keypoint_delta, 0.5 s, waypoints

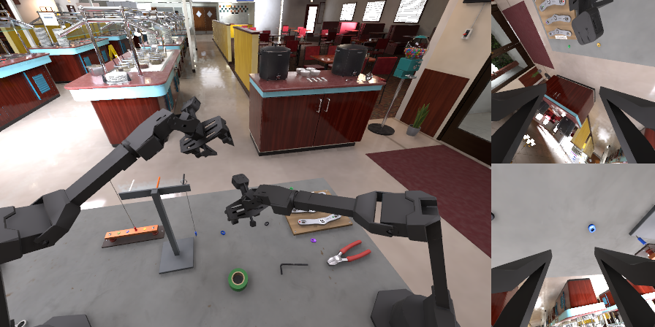R -25 594 476, -35 88 31, -85 -16 -51, 53. L -71 329 532, 52 68 52, -83 55 10, 66. Camera 684, 0 59 81, 100 0 0

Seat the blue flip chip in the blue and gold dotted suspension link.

R452544502477483523506505486 L500500500
